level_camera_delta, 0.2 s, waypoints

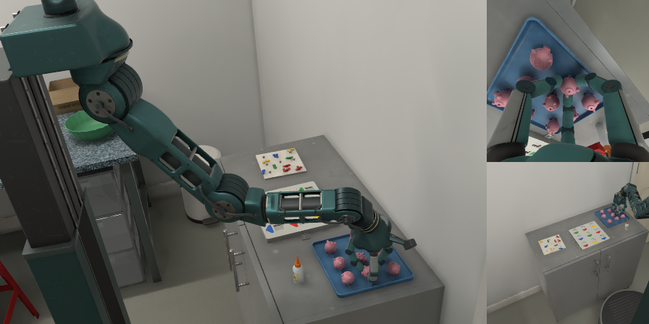R 216 915 902, 0 100 0, -90 0 -44, 27, tips 0 -19 153, 20 11 153, -20 11 152. Base. Camera 943, -6 53 84, 99 11 0

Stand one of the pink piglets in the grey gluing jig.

R500500500500500500484t500509496i489494495m511494495 B500500500
